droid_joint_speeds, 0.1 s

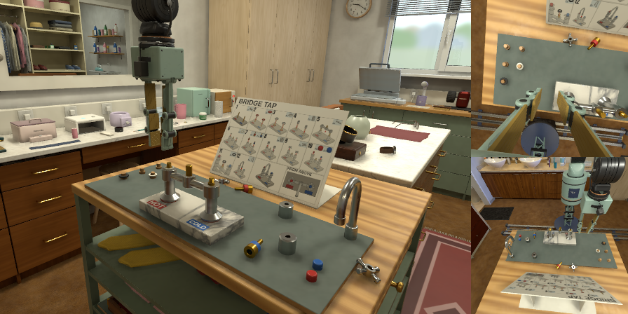R joints 0 43 97 0 41 0, 845 -6 1040, 0 -1 -100, -1 -100 1, 43. Torso joints 233. Camera 323 -681 1257, 75 59 -30, 63 -78 4

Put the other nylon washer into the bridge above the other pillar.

[-0.25, 0.23, -0.30, 0.00, 0.08, 0.25, 0.76, 0.000]
